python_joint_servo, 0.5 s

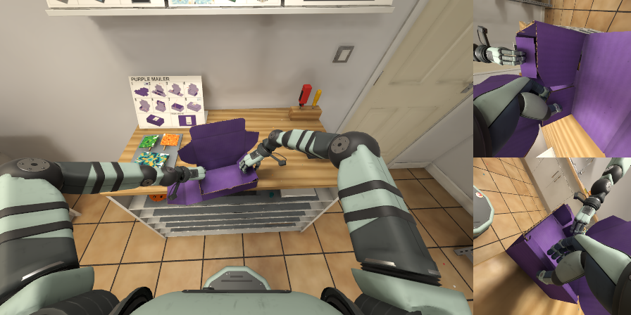R joints 102 11 28 62 -11 -49 -102, 558 -63 916, 8 3 -100, -29 96 1, 36, tips 13 16 105, 18 63 105, 3 65 105, -10 65 102. L joints 103 44 38 104 0 12 -135, 547 177 894, 59 16 -79, -17 98 7, 0, tips 12 -34 104, 17 -44 105, 2 -42 104, -10 -41 102. Torso joints 791. Base. Head 0 50. Camera 127 -1 1520, 64 0 -77, 0 -100 0
right.servo_j([1.779, 0.184, 0.487, 1.086, -0.200, -0.862, -1.776])
right.gripper.move(0.036)
right.move_thumb(0.013, 0.016, 0.105)
right.move_index(0.018, 0.063, 0.105)
right.move_middle(0.003, 0.065, 0.105)
right.move_ring(-0.010, 0.065, 0.102)
left.servo_j([1.791, 0.776, 0.668, 1.818, -0.005, 0.216, -2.359])
left.gripper.move(0.000)
left.move_thumb(0.012, -0.034, 0.104)
left.move_index(0.017, -0.044, 0.105)
left.move_middle(0.002, -0.042, 0.104)
left.move_ring(-0.010, -0.041, 0.102)
torso.move(0.791)
base.move(0.000, 0.000, 0.000)
head.move(0.002, 0.874)

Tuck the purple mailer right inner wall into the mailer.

right.servo_j([1.731, 0.239, 0.471, 1.203, -0.270, -0.534, -1.995])
right.gripper.move(0.029)
right.move_index(0.018, 0.060, 0.106)
right.move_middle(0.003, 0.055, 0.105)
right.move_ring(-0.010, 0.056, 0.102)
left.servo_j([1.762, 0.765, 0.665, 1.783, -0.012, 0.201, -2.358])
left.move_thumb(0.018, -0.066, 0.083)
left.move_index(0.016, -0.024, 0.094)
left.move_middle(0.005, -0.033, 0.100)
left.move_ring(-0.010, -0.036, 0.100)
head.move(0.005, 0.873)
